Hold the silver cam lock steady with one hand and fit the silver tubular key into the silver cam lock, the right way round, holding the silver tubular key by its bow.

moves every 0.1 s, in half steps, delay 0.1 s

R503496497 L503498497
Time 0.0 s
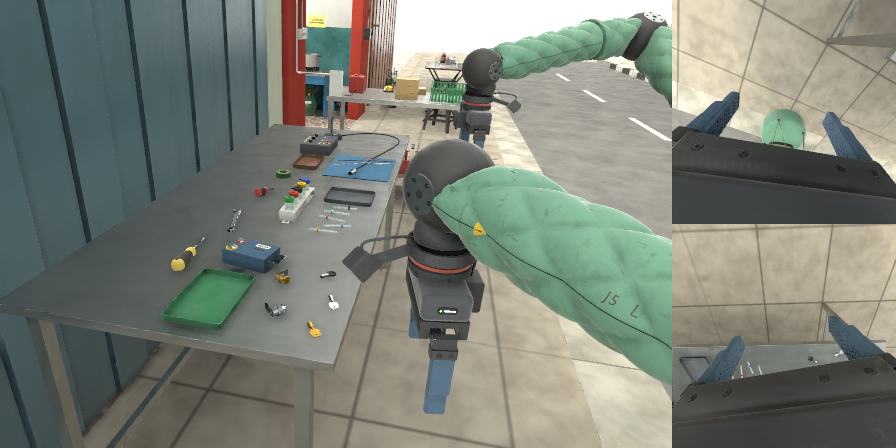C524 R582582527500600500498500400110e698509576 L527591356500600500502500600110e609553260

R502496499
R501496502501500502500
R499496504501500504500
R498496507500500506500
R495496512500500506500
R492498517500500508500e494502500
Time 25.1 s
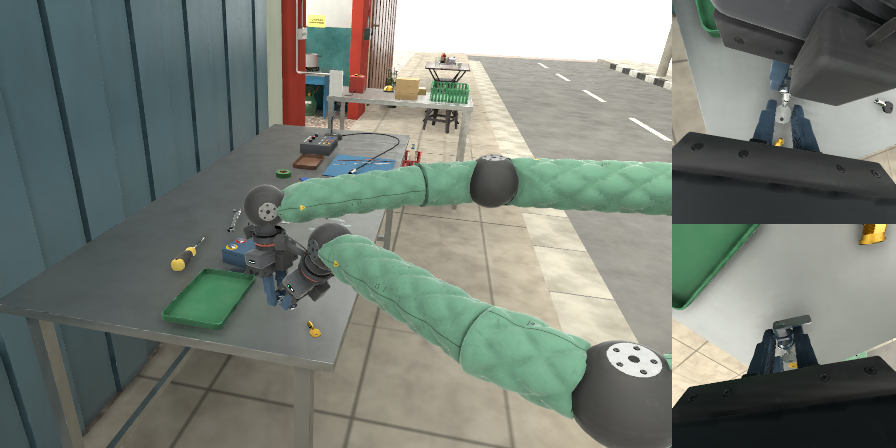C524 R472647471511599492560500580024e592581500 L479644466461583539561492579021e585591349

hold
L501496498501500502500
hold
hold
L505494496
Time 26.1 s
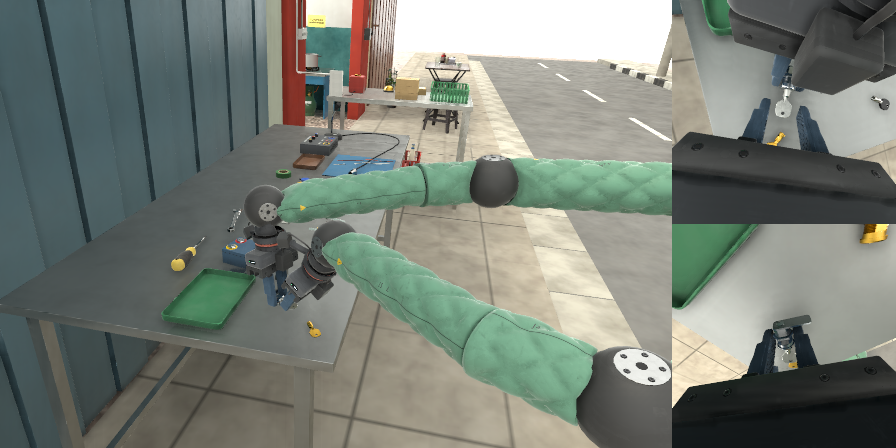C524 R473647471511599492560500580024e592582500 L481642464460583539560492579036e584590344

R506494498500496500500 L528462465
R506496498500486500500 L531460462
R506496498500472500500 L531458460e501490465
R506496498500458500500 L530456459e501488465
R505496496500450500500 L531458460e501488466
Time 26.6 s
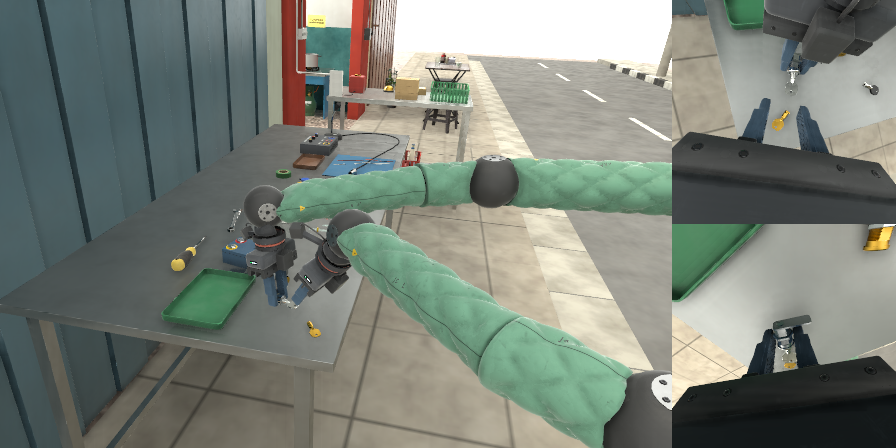C524 R473647471512599493551500586024e592581499 L488632455460583539560492579036e584585330

R507496496501444502500 L529460461
R508496498502442501500 L526464466
R507496502502442499500 L521468471
R506498498499444498500 L519476478
R506496498500444500500 L513482480
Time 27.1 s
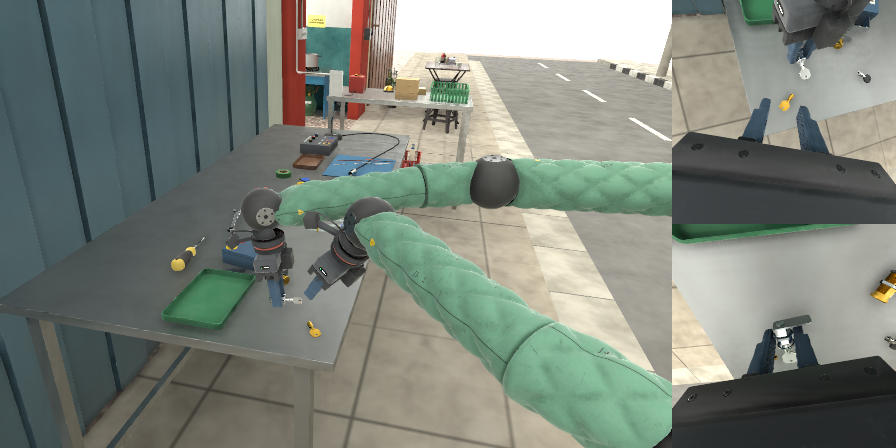C524 R473647471514599500503499600024e591581497 L494623446460583539561492579036e585580318

R506496498500442500500 L511486487
R504496499500442500500
R504502499500448500500
R506518498500464500500
R506532498500478500500
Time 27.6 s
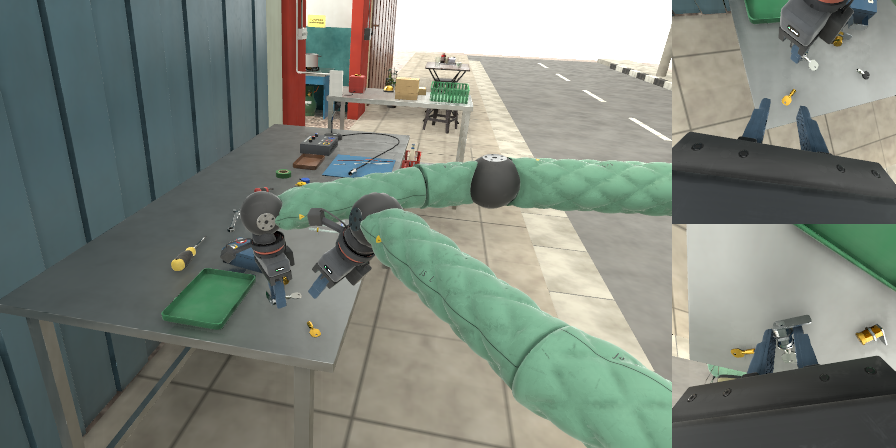C524 R473648471513599507453500588024e591580496 L496620444460583539561492579036e585580314

R503534497
R503520497
R506506498
hold
hold
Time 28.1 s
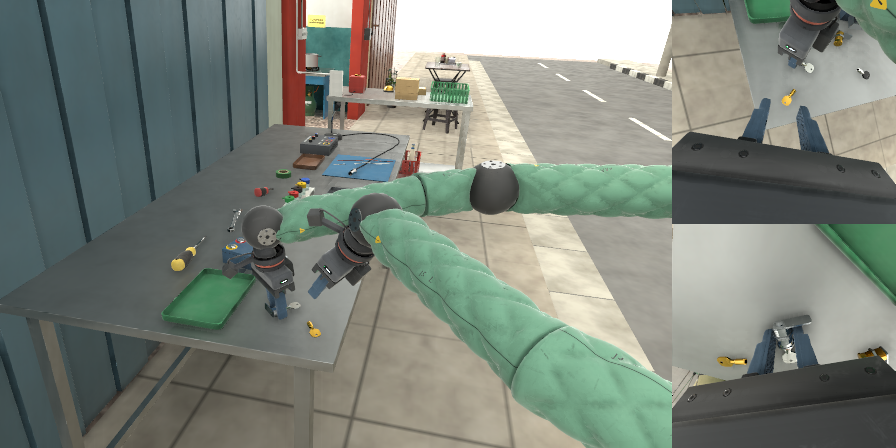C524 R473655471512599508445500583024e591584495 L496621444460583539561492579036e585580314

hold
hold
R503498497500500500518
hold
hold
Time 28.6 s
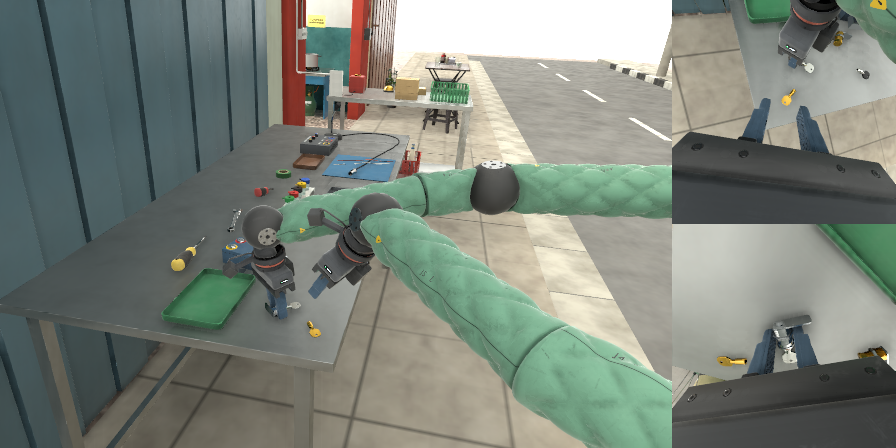C524 R473655471512599508445500584024e591584495 L496621444460583539561492579036e585580315

R506498498
hold
hold
hold
R504480499
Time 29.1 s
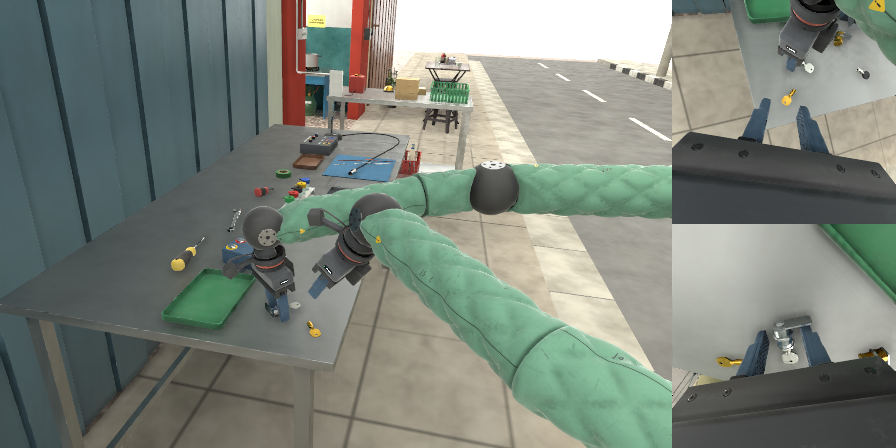C524 R473655471512599508445500583042e591584495 L496621444460583539561492579036e585580314

R504460499
R504436505
R502420516
R503412526
R502412529
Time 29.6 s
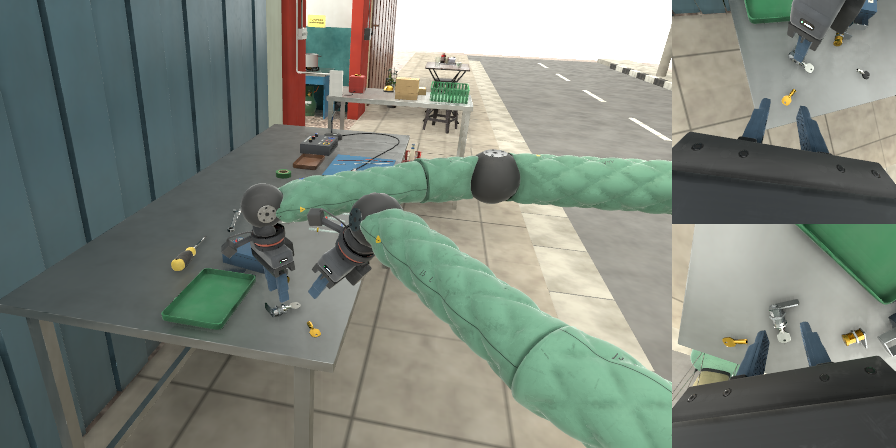C524 R473642474512599508445500584042e591578498 L496621444460583539561492579036e585580314

R501426525
R502446516
R505470509
hold
hold
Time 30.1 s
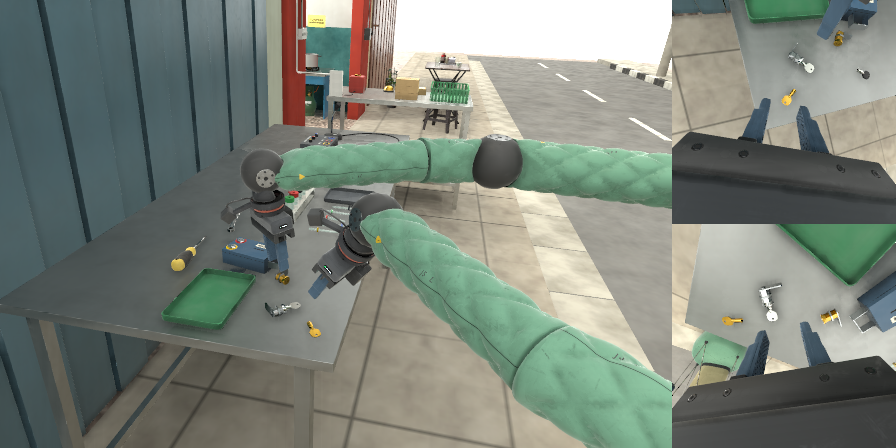C524 R472628479512599508445500583042e592570500 L496621444460583539561492579036e585580314

hold
hold
hold
hold
hold
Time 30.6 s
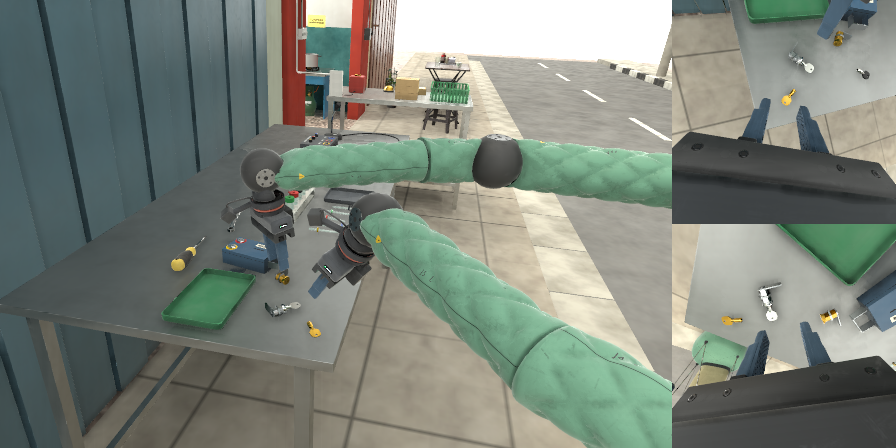C524 R472628479512599508445500584042e592570500 L496621444460583539561492579036e585580314

hold
hold
hold
hold
hold
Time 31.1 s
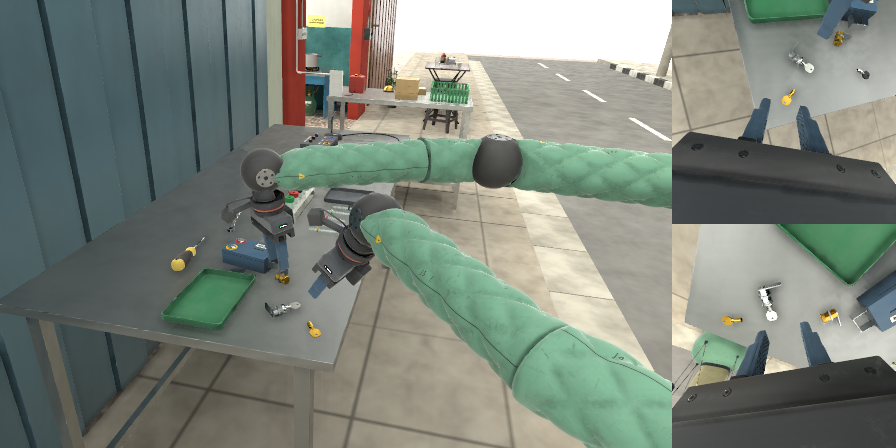C524 R472628479512599508445500584042e592570500 L496621444460583539561492579036e585580314

done
